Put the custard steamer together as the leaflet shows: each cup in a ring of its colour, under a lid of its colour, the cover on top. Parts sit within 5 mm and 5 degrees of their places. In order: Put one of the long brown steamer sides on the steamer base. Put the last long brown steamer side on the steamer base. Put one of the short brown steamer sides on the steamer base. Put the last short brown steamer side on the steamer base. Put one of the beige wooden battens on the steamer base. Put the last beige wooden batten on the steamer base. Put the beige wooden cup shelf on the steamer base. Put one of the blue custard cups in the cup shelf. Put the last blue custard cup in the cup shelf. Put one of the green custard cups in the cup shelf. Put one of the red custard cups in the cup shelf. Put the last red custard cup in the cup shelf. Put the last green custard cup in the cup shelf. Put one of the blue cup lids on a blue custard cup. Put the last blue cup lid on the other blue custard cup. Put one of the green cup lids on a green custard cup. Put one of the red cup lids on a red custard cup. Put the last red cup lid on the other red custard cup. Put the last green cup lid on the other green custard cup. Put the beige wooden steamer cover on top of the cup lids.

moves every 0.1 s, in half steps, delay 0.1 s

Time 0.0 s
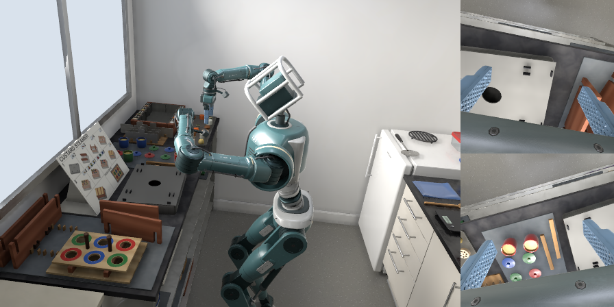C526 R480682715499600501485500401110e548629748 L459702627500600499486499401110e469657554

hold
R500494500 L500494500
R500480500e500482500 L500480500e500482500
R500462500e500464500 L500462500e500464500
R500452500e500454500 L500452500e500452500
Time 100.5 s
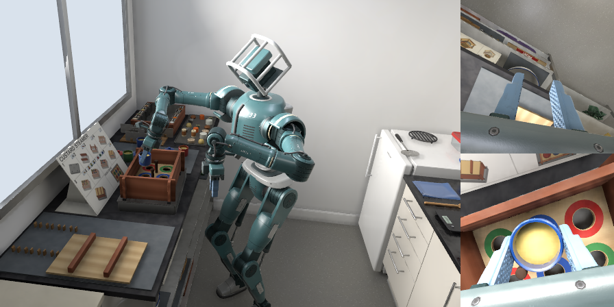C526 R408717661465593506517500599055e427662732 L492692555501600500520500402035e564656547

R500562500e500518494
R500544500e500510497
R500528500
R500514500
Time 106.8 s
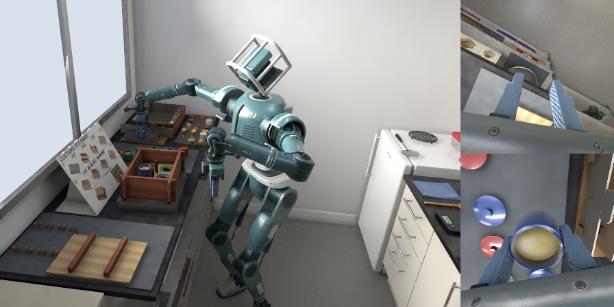C526 R384732774499600500491500600055e457663783 L492692555501600500520499402035e564656547

R539460405
R540468398
R540470398
R540472398
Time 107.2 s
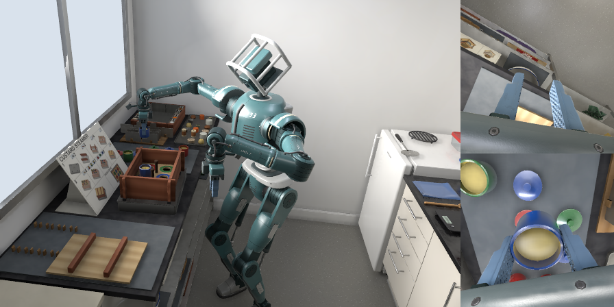C526 R392722755499600500491499600055e460661785 L492692555501600500520499402035e564656547

R540472398
R541472397
R540470398
R540470398
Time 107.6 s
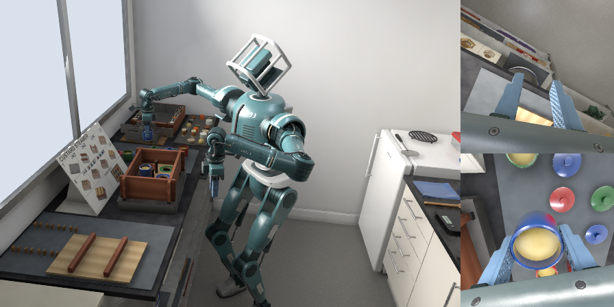C526 R400717734499600500491500600055e457662783 L492692555501600500520499402035e564656547

R540470398
R540472398e455498457 Le501500501
R540472398e449494452
R540470398e449496443
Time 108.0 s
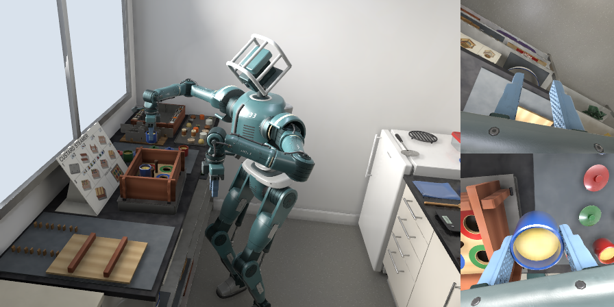C526 R409711713499600500491500600055e449663776 L492692555501600500520499402035e564656547

R540470398500500500500e446498438
R540470398e448496428
R540470398e452492421
R540472398e455488418
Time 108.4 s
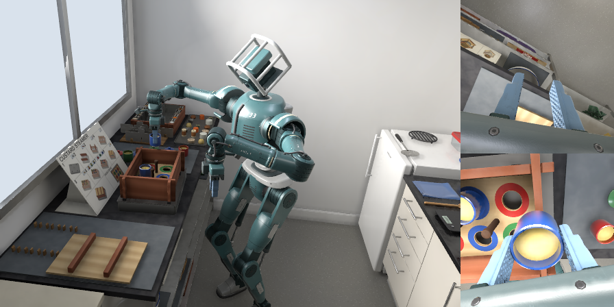C526 R417705691499600500491500600055e438662762 L492692555501600500520499402035e564656547

R540472398
R540476401
R537486410499500501500
R529516429
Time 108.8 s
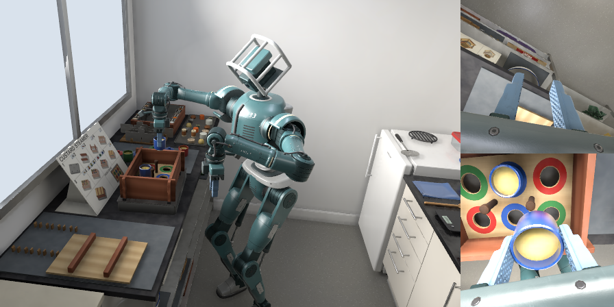C526 R426699670499600500491500600055e429659743 L492692555501600500520499402035e564656547

R519542453
R509552477
R503542492
R501524499
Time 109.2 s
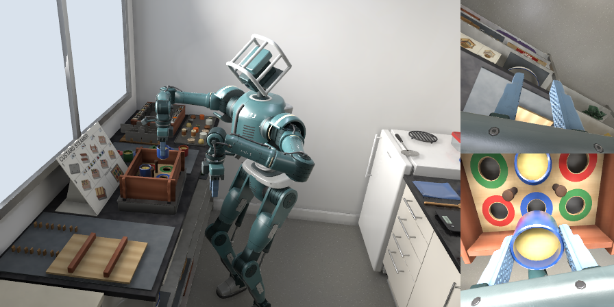C526 R430705659499600500491500600055e427662733 L492692555501600500520499402035e564656547

R500508500
hold
hold
R501520501
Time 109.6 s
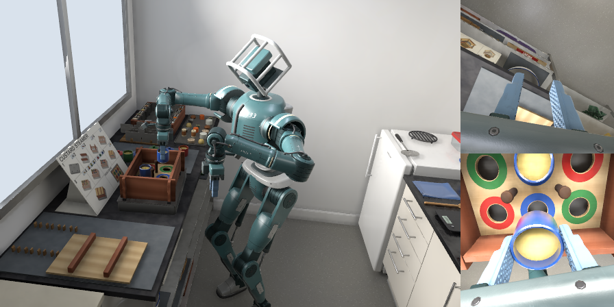C526 R430709659498600499491500600055e427663733 L492692555501600500520500402035e564656547

R501544501
R500566503
R500576503
R500574500
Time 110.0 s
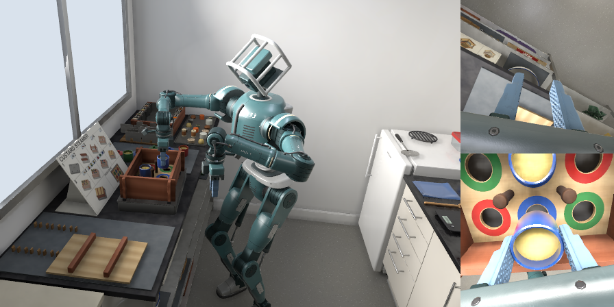C526 R430719659499600500491500600055e427667734 L492692555501600500520500402035e564656547

R500562500
R500544500
R500528500e500502497
R500514500e500500497
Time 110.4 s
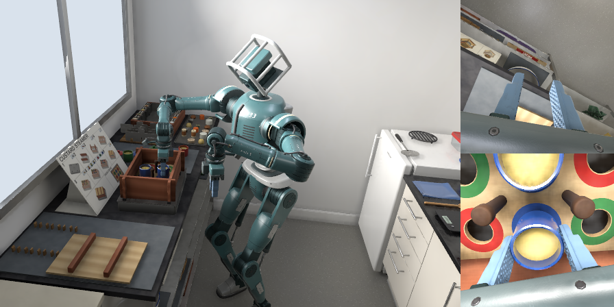C526 R430731659499600500491500600055e428673734 L492692555501600500520500402035e564656547

R500504500500500500510
hold
R500500500
hold
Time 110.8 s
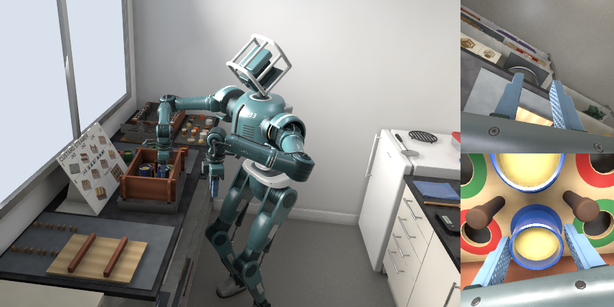C526 R430732659499600500491500600065e428673734 L492692555501600500520500402035e564656547

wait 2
R500476500
R500448500500500500508
R496420504
R491408511
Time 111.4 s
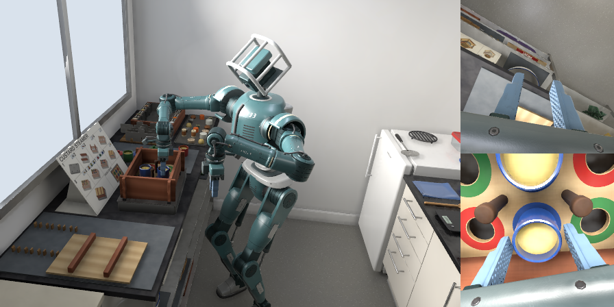C526 R430725659498600500491500600073e427669734 L492692555501600500520500402035e564656547

R479426530499500504500
R464456547499500507500
R446478568500500508500
R432484579500500511500
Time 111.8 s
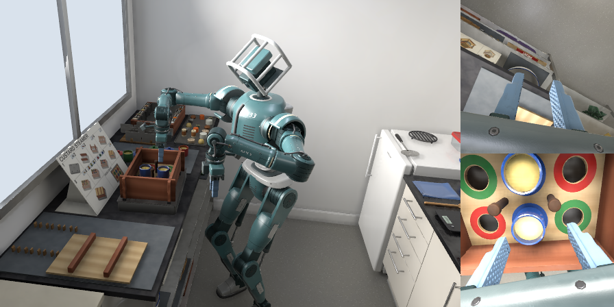C526 R425712666495600499491501600073e429664743 L492692555501600500520500402035e564656547

R426488585500500511500
R423488585500500511500e531488571
R420488582500500511500
R418488579500500511500
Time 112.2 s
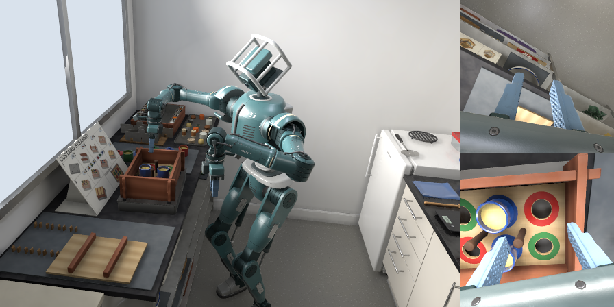C526 R409709684487599498491500600073e435662758 L492692555501600500520500402035e564656547

R416488577500500511500
R415488576499500510500
R413488575499500510500
R412488573500500511500
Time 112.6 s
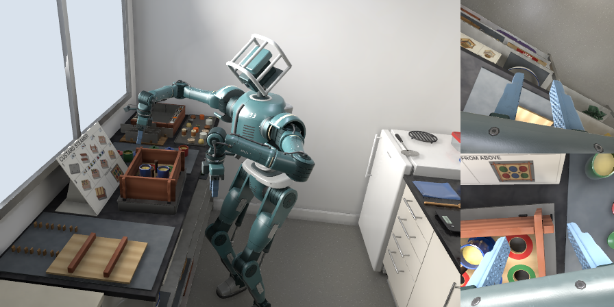C526 R394707698481598498491500600073e439662765 L492692555501600500520500402035e564656547

R412490570500500511500
R411490569499500510500
R409490568500500508500
R408492566500500508500e492492489 Le500502500
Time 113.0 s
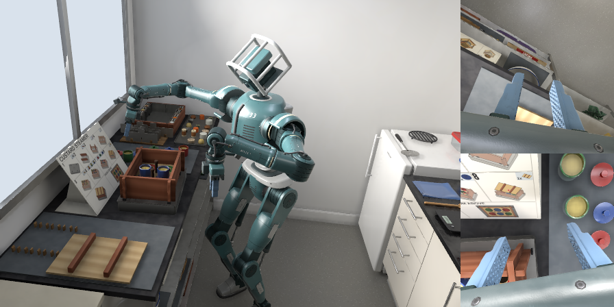C526 R375704713474597497490501600073e441662767 L492692555501600500520500402035e564656547

R409504562500500508500
R412518559499502510500
R428550546500500508500
R446574534500500506500
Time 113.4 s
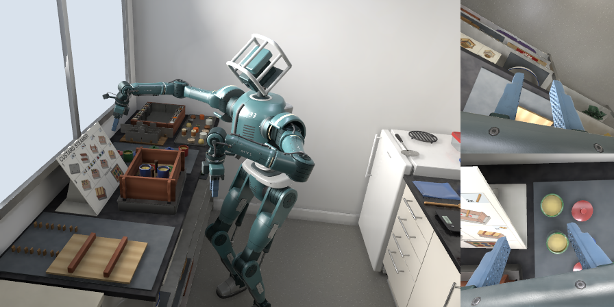C526 R357705727469595496491501600073e439662764 L492692555501600500520500402035e564656547

R466588520
R480592511500500503500
R489594506
R493592504
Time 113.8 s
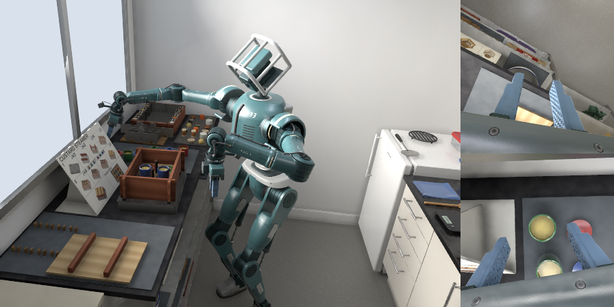C526 R348722732467594496491501600073e437667760 L492692555501600500520500402035e564656547

R497578500
R500558500
R500530500
R500510500
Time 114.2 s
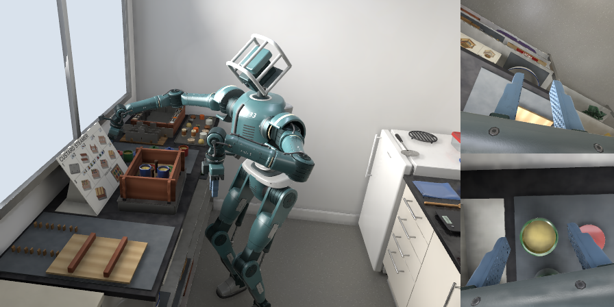C526 R347739733466594497491500600073e436673757 L492692555501600500520500402035e564656547

hold
hold
R500522497
R501544496
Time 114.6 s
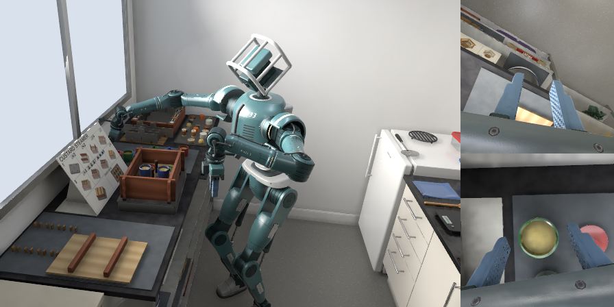C526 R347740733466594496491500600073e436673757 L492692555501600500520500402035e564656547

R501552496
R500544500
R500526500
R500510500501500501473
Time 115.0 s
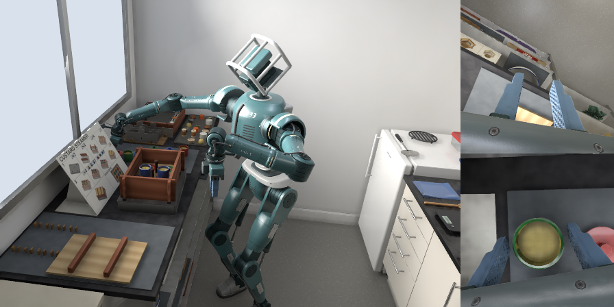C526 R347749732466594497491500600073e435677754 L492692555501600500520500402035e564656547

R500502500
hold
hold
hold
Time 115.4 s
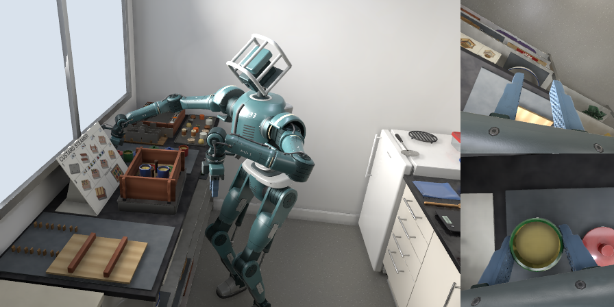C526 R347750732465594497491500600055e435677754 L492692555501600500520500402035e564656547

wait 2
R500480500
R500456500
R499426501
R500406500
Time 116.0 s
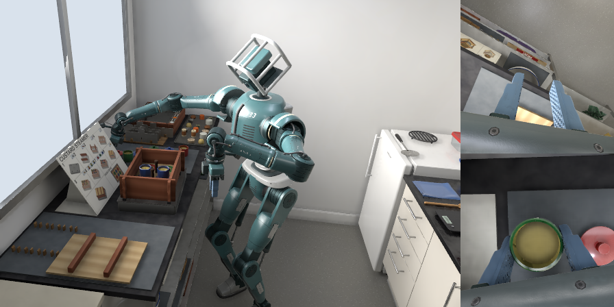C526 R347744732466594497491500600055e436674756 L492692555501600500520500402035e564656547

R500392500
R501388499
R503388497
R507392490e503464508
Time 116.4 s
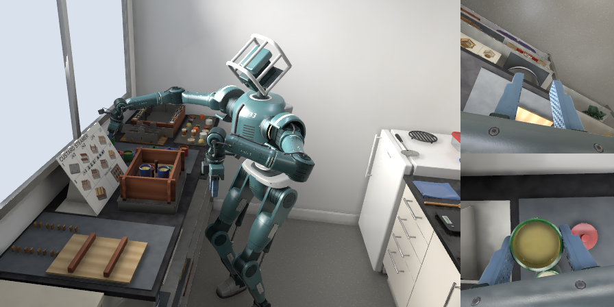C526 R347725732466594497491500600055e437668759 L492692555501600500520500402035e564656547

R520410477500498500500e506470511
R535434462500494500500e507478516
R551464444500490500500e510488518
R562484430499488499500
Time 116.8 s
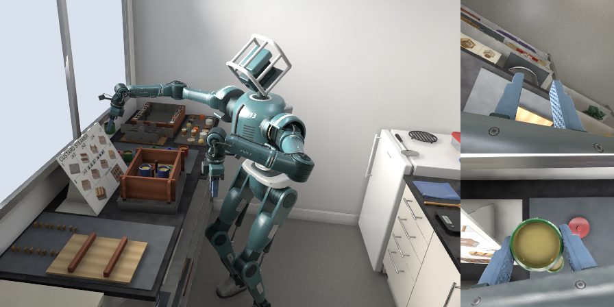C526 R352706728465594496489500599055e438662762 L492692555501600500520500402035e564656547

R570496420500488497500
R572496414500486497500
R570496411500486500500
R570496411499486499500
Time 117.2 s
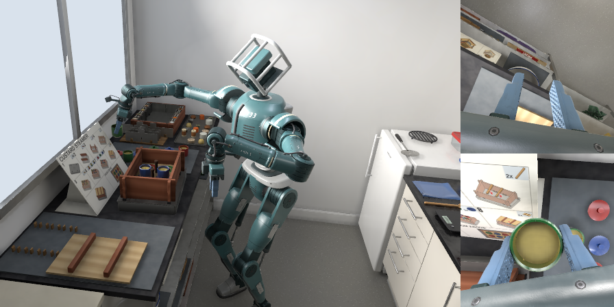C526 R365704712466594494480499598055e439662764 L492692555501600500520500402035e564656547

R567496408499486499500
R565496407499486499500
R563496407500486500500e479494467
R561496405500484500500e476494462
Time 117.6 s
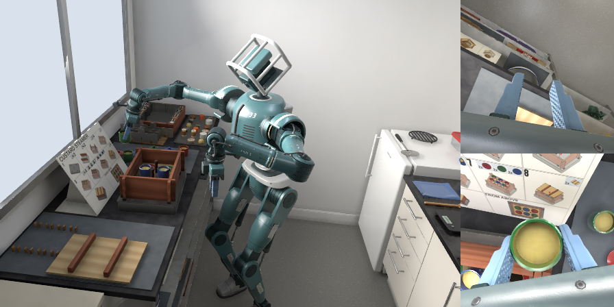C526 R379703693467594490471500596055e437662761 L492692555501600500520499402035e564656547

R558494405500484500500e476496450
R557496404499484499500e473500445
R553494403499484499500e473496433
R551494401500484500500e475494432
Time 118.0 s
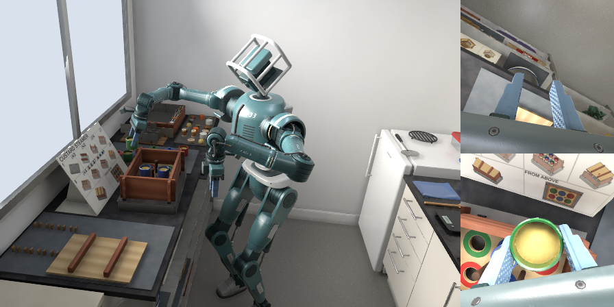C526 R392703673469594487460500592055e432661751 L492692555501600500520500402035e564656547

R548494398499482501500
R544494400499482501500
R539496408499484501500
R530498420499488501500
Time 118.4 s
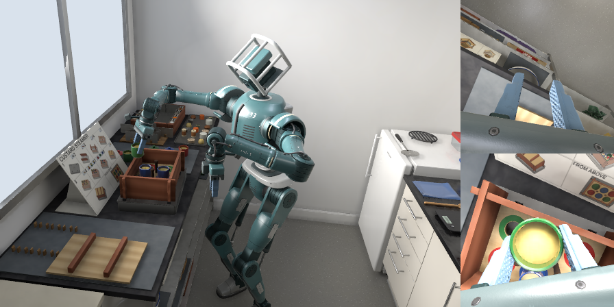C526 R402701652470594482449500586055e427661736 L492692555501600500520499402035e564656547

R520508441499490501500
R513522462
R507532482500496500500
R503534494
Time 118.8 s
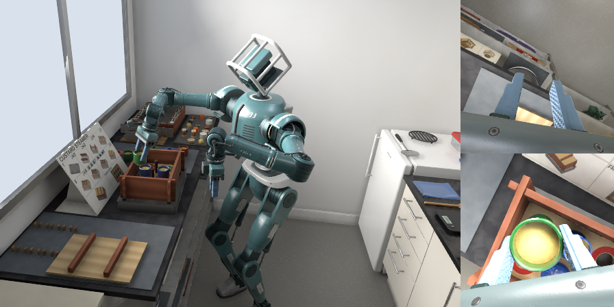C526 R407703639471594480443500582055e426662724 L492692555501600500520500402035e564656547

R500522500
hold
R500498500
hold
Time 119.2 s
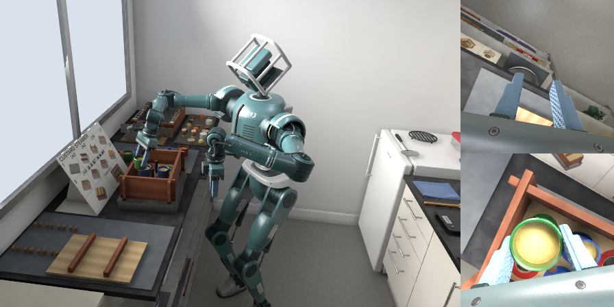C526 R407708638471594480442500582055e426664724 L492692555501600500520500402035e564656547

R500502500
R500520500
R499542501499502499500
R499564501
R499576501
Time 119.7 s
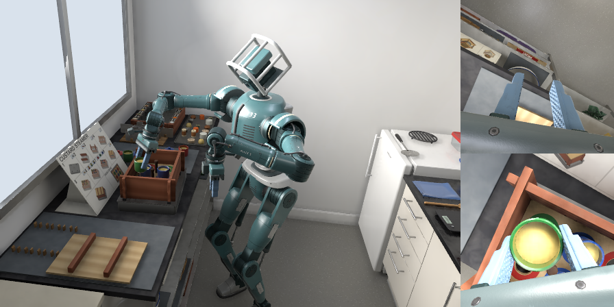C526 R407712638471594480442500582055e426666724 L492692555501600500520500402035e564656547

R500574500e503528500
R501562499e501518496
R501544499e501514499
R500530500
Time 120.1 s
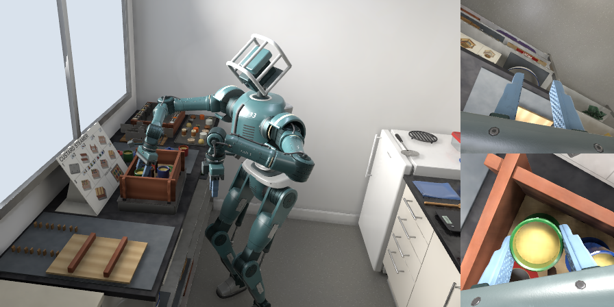C526 R407727638472594480443501582055e427671724 L492692555501600500520500402035e564656547

R500512500
R500504500500500500510
R500500500
hold
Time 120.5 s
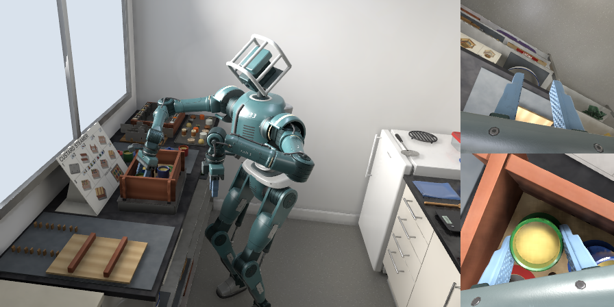C526 R407731638472594479443501582055e427673724 L492692555501600500520500402035e564657547

hold
hold
hold
R501476501
R501448501
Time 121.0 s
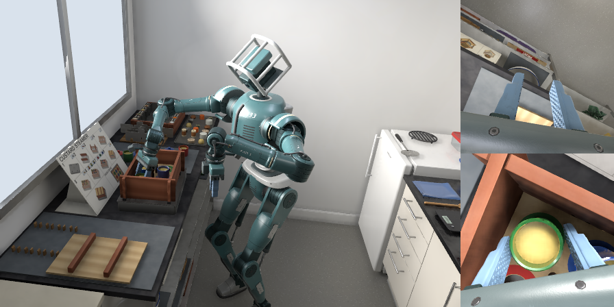C526 R407730638472594480443501582065e427673724 L492692555501600500520500402035e564657547

R500416503
R500404511501500499508
R503404531
R505422554503500497500
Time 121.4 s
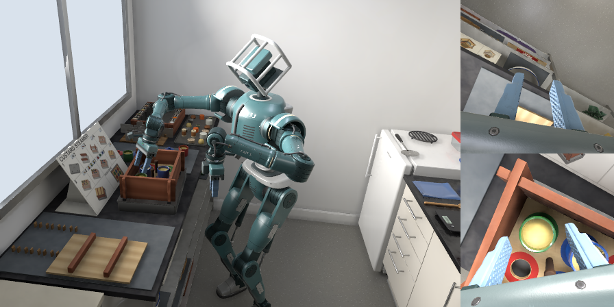C526 R407712641472594480443501582073e426665727 L492692555501600500520500402035e564657547

R508454579504500496500
R511484599506500492500
R514504610506500492500
R517508613506500492500
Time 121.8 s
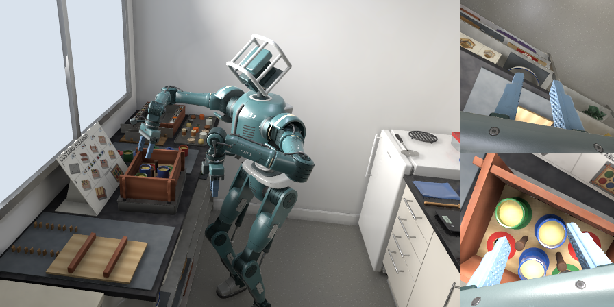C526 R409706657476595482443501582073e428663739 L492692555501600500520500402035e564657547

R521508612506500492500
R524508609506500492500
R526512609507500493500
R529514609507500493500
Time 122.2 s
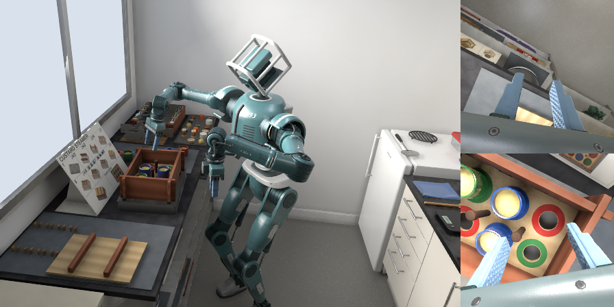C526 R413707681480597486443501582073e436663759 L492692555501600500520500402035e564657547

R531516608506500492500
R534516608506500492500
R536518608506500492500
R539520605506500492500
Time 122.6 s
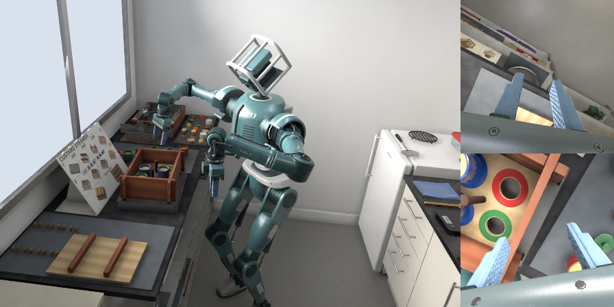C526 R420711704485598490443500582073e451662777 L492692555501600500520500402035e564657547

R541522603506500492500
R542524602507500493500e596490551
R545524602507500493500e602492546
R546526601506500492500e606490539
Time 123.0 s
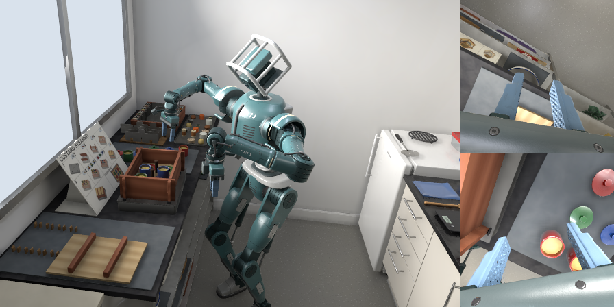C526 R429716728491599495443499582073e476660793 L492692555501600500520500402035e564657547

R548526599506500492500e606484530
R552530598506500492500e605486520
R551532594506500494500e598486510
R546538586506500494500e582486503
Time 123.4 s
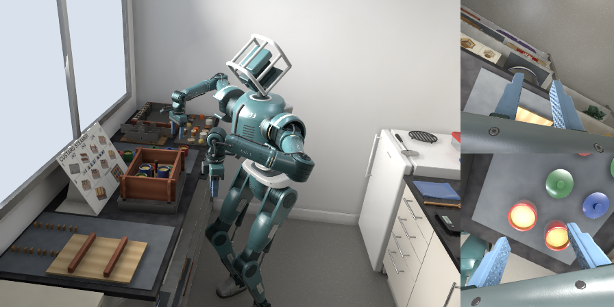C526 R439721746496600498442500582073e493657798 L492692555501600500520500402035e564656547

R535556564504500496500e551486500
R522572540503500497500e514498497
R510570518
R503556506
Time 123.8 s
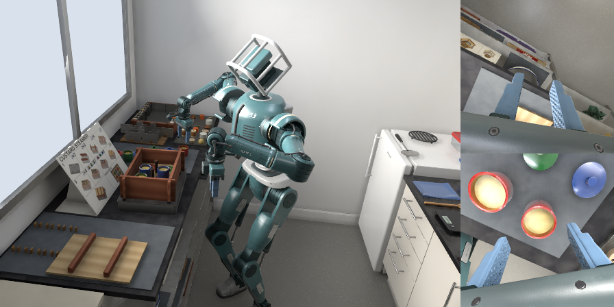C526 R445734758499600500442499582073e504655798 L492692555501600500520500402035e564657547

R501530501
R500510500
hold
hold
hold
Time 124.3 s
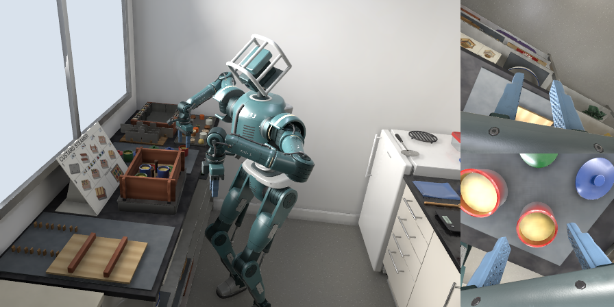C526 R445740759499600501442499582073e502655798 L492692555501600500520500402035e564657547

hold
R499498499
hold
R499500499
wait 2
R500524500501500499500
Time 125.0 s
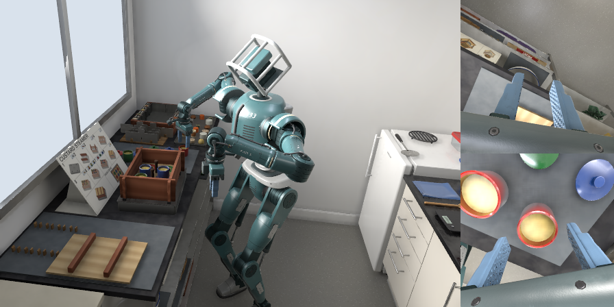C526 R445739759499600501442499582073e502655798 L492692555501600500520500402035e564657547

R501546501
R501554501500498497500
R500544500e477512500
R500526500500500500500
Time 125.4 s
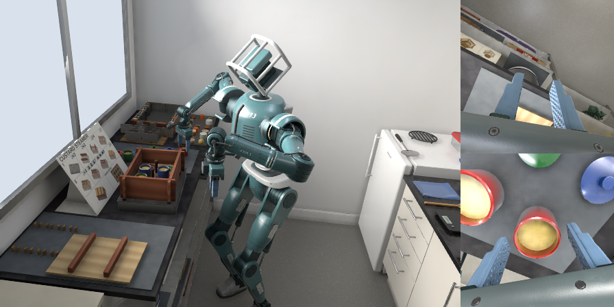C526 R445747759500600501442499581073e497656798 L492692555501600500520500402035e564657547

R500510500500502500473
R500504500500500500500
hold
hold
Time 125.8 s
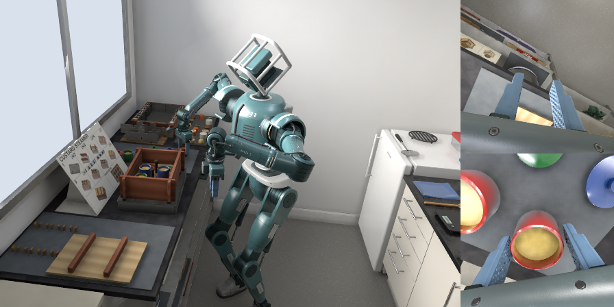C526 R445750759500600501442499581059e495657798 L492692555501600500520500402035e564656547

hold
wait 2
R503502500
hold
hold
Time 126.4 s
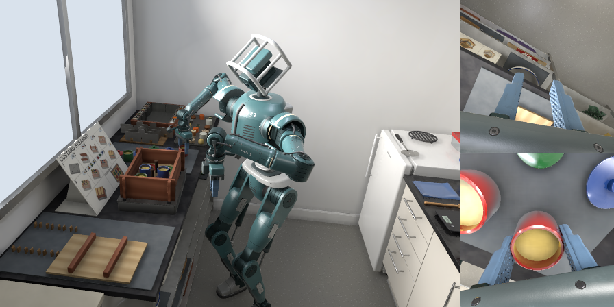C526 R445751759500600501442499581055e495657798 L492692555501600500520500402035e564656547

R503482500
R501460499
R493436493
R486424483e514498500
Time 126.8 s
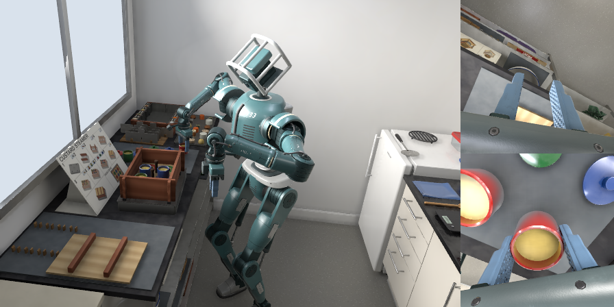C526 R445745758500600501442499581055e497656798 L492692555501600500520499402035e564656547

R473432467e484506499
R459450453e456516498
R446458438
R444458426
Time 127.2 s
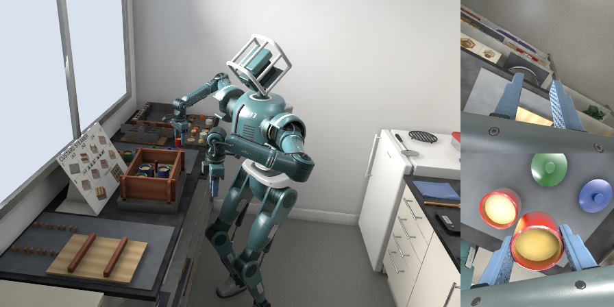C526 R437731749500600501442499581055e491658797 L492692555501600500520499402035e564657547

R442456419
R445456419
R447454418
R452454415
